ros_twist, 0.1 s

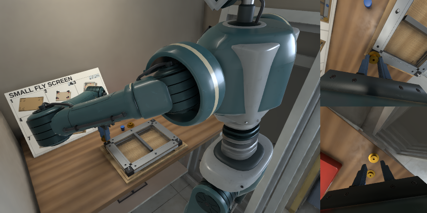R 456 -298 892, 0 0 -100, -73 -69 0, 39. L 457 232 900, 0 1 -100, -99 -11 -1, 25. Base. Camera -208 524 1479, 61 -58 -54, -71 -71 -4

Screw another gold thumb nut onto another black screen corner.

right_twist: {linear: {x: 0.001, y: 0.000, z: -0.065}, angular: {x: -0.01, y: 0.04, z: 0.00}}
right_gripper: {position: 0.039}
left_twist: {linear: {x: 0.000, y: 0.002, z: -0.021}, angular: {x: -0.05, y: 0.04, z: 0.00}}
left_gripper: {position: 0.014}
cmd_vel: {linear: {x: 0.000, y: 0.000}, angular: {z: 0.00}}
